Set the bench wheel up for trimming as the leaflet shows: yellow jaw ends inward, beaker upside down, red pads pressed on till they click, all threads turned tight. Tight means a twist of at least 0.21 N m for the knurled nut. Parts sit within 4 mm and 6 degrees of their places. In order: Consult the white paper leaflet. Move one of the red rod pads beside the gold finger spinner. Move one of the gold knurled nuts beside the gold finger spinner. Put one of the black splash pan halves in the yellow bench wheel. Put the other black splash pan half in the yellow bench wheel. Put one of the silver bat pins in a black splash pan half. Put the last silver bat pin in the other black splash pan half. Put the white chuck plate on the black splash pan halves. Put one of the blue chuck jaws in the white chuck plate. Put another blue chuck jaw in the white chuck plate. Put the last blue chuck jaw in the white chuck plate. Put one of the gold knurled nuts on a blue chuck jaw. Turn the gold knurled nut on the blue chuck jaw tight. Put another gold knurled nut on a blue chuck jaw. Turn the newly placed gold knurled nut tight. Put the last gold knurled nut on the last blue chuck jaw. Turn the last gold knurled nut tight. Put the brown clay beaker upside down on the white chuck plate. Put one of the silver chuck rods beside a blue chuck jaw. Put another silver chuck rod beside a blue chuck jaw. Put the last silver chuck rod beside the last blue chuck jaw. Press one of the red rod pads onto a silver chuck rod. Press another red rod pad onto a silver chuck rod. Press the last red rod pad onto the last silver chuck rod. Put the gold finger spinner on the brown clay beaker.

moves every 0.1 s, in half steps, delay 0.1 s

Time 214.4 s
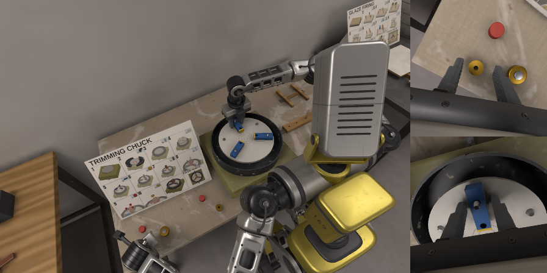C552 R510683400500600500590500544040e581625408 L415711285474593527573500569048e491679238

R500444500 L498508500500514500500
R505426507502500502508 L498518498500516500500
R517438520504500501500 L498528498500510500500
R532468542506502503500 L498528500
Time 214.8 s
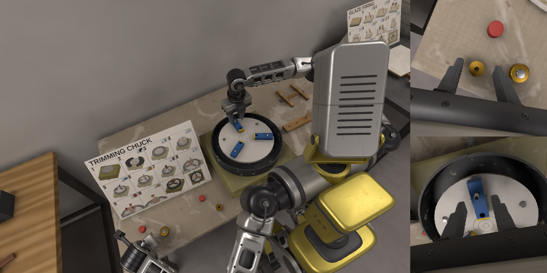C552 R510672401499600501590500544048e583619407 L415714285477593529578500562048e491679238

R546498563511504505500 L500520502
R556518580513504506500 L500512500500500500460
R563526585515504506500 L500504500500500500460
R563528587515504506500 L500500500500500500469
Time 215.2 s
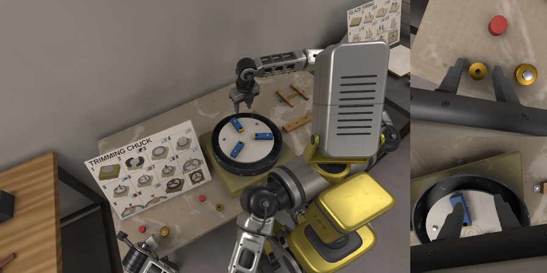C552 R520672415496600509591500541048e597619413 L414718285477593530579500562027e491679238

R563530587515506506500
R563530587515506506500
R565530587515504506500
R565528587515504506500e568512512 L500484500e498502502
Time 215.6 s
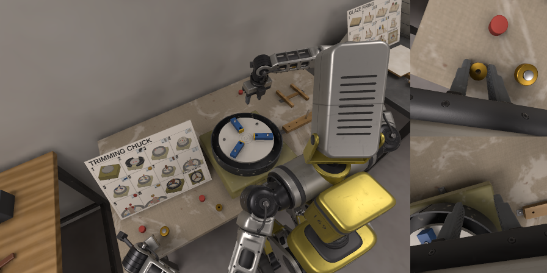C552 R534678433491598520593500538048e613623418 L414718285477593530579500562027e491679238

R565528587517506504500 L502456502e492494501
R563528587517506504500 L508436517500498500500e488486500
R565530587515504506500 L519436540500492500500e484484500
R566528589515504506500 L530444561500486500500e482486502
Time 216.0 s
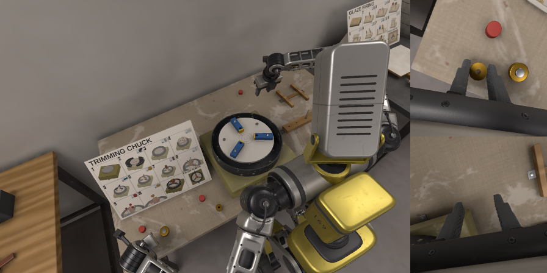C552 R548684452489594531594500534048e626626420 L416708288476593529578500563027e489677239

R565528587517506506500 L538450576500482500500e475488507
R563528587517506504500 L543452583500480500500e465486512
R563528587517506504500 L545452587500480500500e456484518
R565528587517506506500 L545454587500480500500e443476527
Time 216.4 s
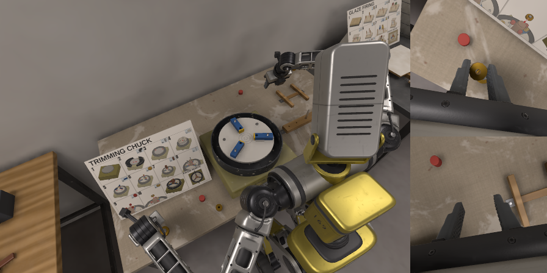C552 R562691471486590542595500531048e636632420 L424697304472593526569501573027e482674241

R565526587517504506500 L543452587502480498500e434470534
R565528587517504504500 L547454585502480498500e429464541
R563528587517506504500 L552454580500480500500e428460549
R565528587517506504500 L560456575500480500500e429458557
